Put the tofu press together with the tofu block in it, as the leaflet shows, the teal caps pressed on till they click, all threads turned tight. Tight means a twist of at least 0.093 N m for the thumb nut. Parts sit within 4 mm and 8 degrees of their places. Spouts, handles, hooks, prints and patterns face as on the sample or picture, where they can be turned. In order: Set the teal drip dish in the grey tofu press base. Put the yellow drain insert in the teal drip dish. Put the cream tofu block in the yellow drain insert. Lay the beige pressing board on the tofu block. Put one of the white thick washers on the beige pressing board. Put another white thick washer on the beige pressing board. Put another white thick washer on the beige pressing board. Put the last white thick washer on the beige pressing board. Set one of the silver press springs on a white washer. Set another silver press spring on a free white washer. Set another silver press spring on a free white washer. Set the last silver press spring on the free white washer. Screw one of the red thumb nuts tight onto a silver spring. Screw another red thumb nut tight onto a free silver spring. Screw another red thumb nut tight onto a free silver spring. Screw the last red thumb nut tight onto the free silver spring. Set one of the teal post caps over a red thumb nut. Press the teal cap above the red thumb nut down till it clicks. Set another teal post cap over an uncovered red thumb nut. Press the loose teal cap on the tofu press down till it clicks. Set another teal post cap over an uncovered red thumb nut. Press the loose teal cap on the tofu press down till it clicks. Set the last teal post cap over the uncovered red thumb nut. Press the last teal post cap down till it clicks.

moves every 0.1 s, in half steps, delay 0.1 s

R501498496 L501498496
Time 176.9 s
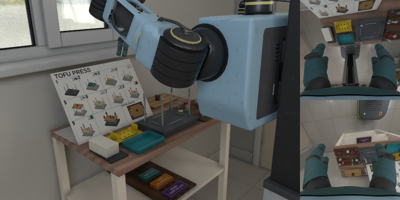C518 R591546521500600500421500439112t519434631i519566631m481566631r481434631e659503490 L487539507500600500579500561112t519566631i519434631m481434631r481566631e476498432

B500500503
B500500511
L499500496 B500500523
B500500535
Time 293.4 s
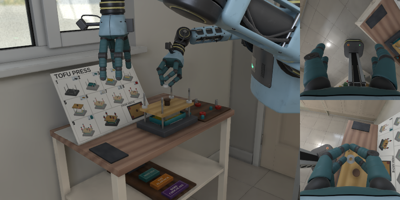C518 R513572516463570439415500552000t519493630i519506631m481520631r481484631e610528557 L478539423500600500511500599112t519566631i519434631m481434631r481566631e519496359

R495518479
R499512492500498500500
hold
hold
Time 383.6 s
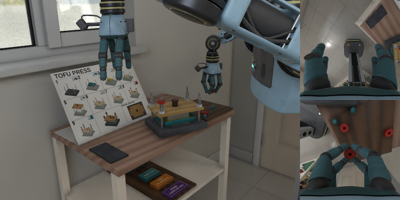C518 R569595563500600501455499590004t519490631i519510631m481510631r481491631e634505541 L478539423500600500511500599112t519566631i519434631m481434631r481566631e519497359

R426430439498454502500
R426430439500454502500
R426434439500454502500e461526535
R428436439500454500500
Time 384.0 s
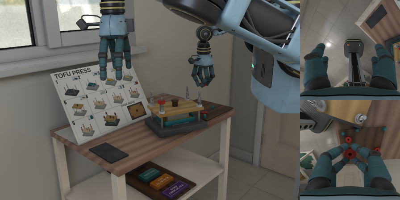C518 R557584554500600500434500575004t519490631i519510631m481510631r481491631e631506545 L478539423500600500511500599112t519566631i519434631m481434631r481566631e519497359

R433448444500460500500
R444462451498466500500
R461482466498476502500
R477498478500484502500
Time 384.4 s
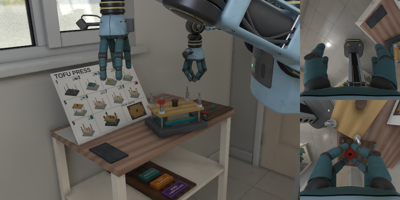C518 R546576545501600500419500559004t519490631i519510631m481510631r481491631e623510551 L478539423500600500511500599112t519566631i519434631m481434631r481566631e519497359

R492506489
R499508496
hold
R500502498
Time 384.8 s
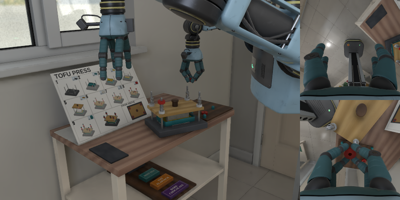C518 R544577544500600500416500555004t519490631i519510631m481510631r481491631e620512552 L478539423500600500511500599112t519566631i519434631m481434631r481566631e519497359

hold
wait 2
R502490498
R502482500
R500470516
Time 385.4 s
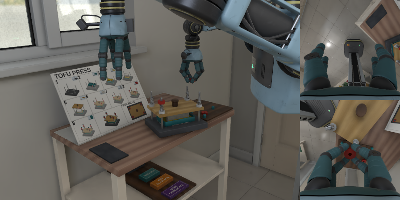C518 R544577544500600500416500555004t519490631i519510631m481510631r481491631e620512552 L478539423500600500511500599112t519566631i519434631m481434631r481566631e519497359

R499468534
R497486548
R497508550
R499522536
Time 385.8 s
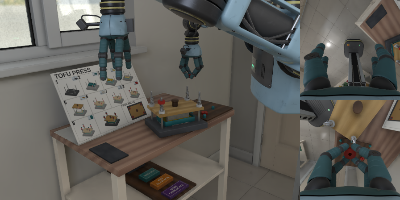C518 R544573548499600500416499555004t519490631i519510631m481510631r481491631e620511552 L478539423500600500511500599112t519566631i519434631m481434631r481566631e519497359

R499522520500500500500
R501516506
R502510500
hold
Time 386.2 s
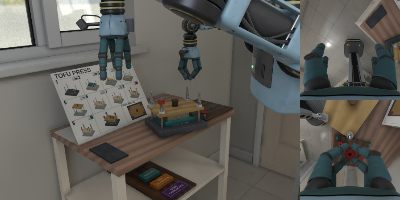C518 R543576553500600500416500555004t519490631i519510631m481510631r481491631e619512552 L478539423500600500511500599112t519566631i519434631m481434631r481566631e519497359

R502502498
hold
hold
hold
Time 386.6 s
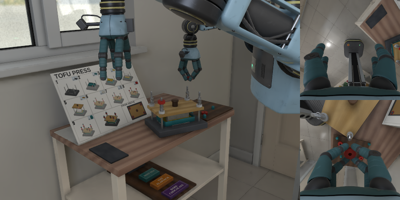C518 R543577553500600500416500555004t519490631i519510631m481510631r481491631e619512552 L478539423500600500511500599112t519566631i519434631m481434631r481566631e519497359

R497500490
R492502483
R486508474
R484510471
R486514474
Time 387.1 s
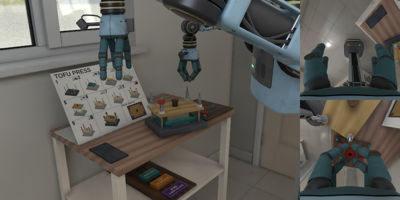C518 R542578552500600500416500555004t519490631i519510631m481510631r481491631e618512553 L478539423500600500511500599112t519566631i519434631m481434631r481566631e519497359

R491516480
R496516487
R499514492
R501510496
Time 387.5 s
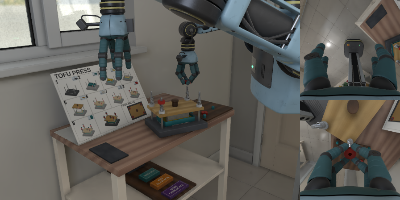C518 R540580548500600500416500555004t519490631i519510631m481510631r481491631e616513554 L478539423500600500511500599112t519566631i519434631m481434631r481566631e519497359

R502510498
R502516498
R502520498
R502524498
